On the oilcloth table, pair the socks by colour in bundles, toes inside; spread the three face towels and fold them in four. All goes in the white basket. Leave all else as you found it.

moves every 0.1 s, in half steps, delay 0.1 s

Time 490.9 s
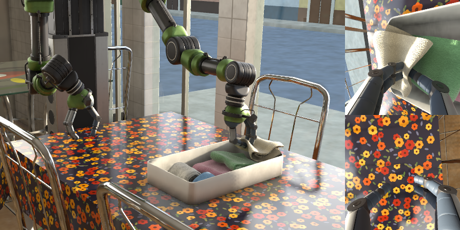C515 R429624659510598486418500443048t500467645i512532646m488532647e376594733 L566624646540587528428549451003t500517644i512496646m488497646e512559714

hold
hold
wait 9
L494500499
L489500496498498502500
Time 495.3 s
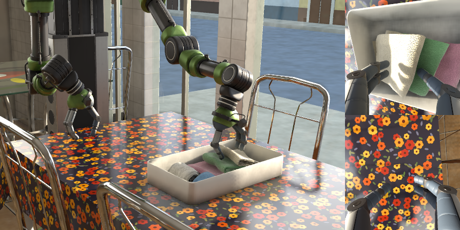C515 R429624659510598486418500443048t500467645i512532646m488532647e376594733 L551628636521597514420525445063t500542645i512462646m488461647e511559713

L494496499
L494496499
L494498499
L494498499
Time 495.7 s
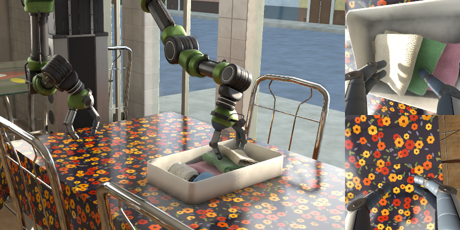C515 R429624659510598486418500443048t500467645i512532646m488532647e376594733 L550628636521597514420525445067t500542645i512459646m488458647e511559713

L494498499
L494496501
hold
L498498502
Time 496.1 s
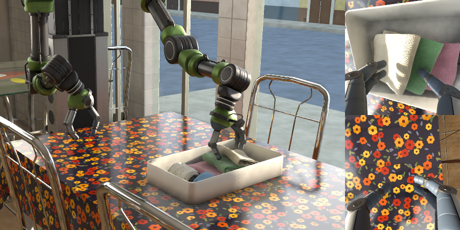C515 R429624659510598486418500443048t500467645i512532646m488532647e376594733 L549628635521597514420525445067t500542645i512459646m488458647e510558712

hold
hold
hold
hold
hold
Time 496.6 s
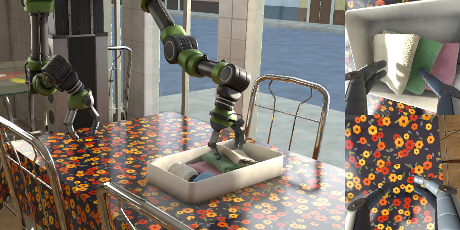C515 R429624659510598486418500443048t500467645i512532646m488532647e376594733 L549628635521597514420525445067t500542645i512459646m488458647e510558712

L499496504
hold
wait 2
L498488502498500502500
L494478499493500503500
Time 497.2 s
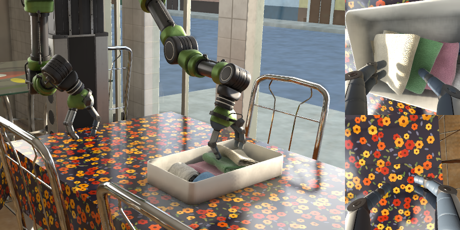C515 R429624659510598486418500443048t500467645i512532646m488532647e376594733 L549628635521597514420525445067t500542645i512459646m488458647e510559713

L495460497489502506500
L496450497486502509500
L502442498483502511500
L510442502483502511500
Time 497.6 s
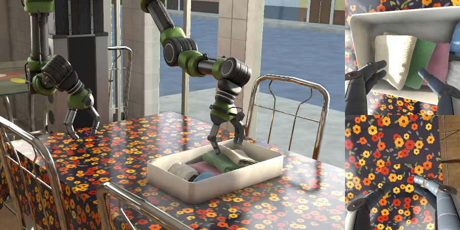C515 R429624659510598486418500443048t500467645i512532646m488532647e376594733 L548621634517598508419518444067t500542645i512459646m488458647e510562716

L520442504483502511500
L527446506483502511500
L531454509485500511500
L531460509488500510500
